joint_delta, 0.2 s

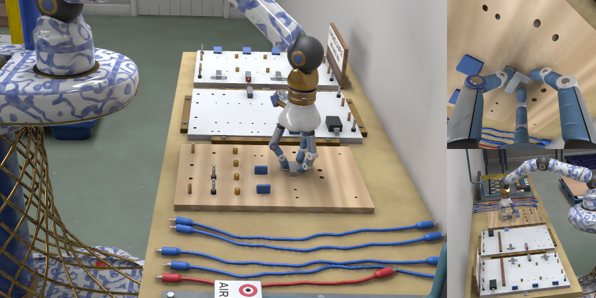R joints 16 64 -15 63 17 55 -34, 611 -237 35, 0 1 -100, 100 3 0, 31, tips 0 -23 147, 20 12 146, -20 12 146. Torso joints 587. Base. Camera 427 -1410 681, 2 88 -47, 100 -1 2

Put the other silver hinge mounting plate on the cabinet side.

R500501500500500498500495t500499499i496498500m504497500 B500500500
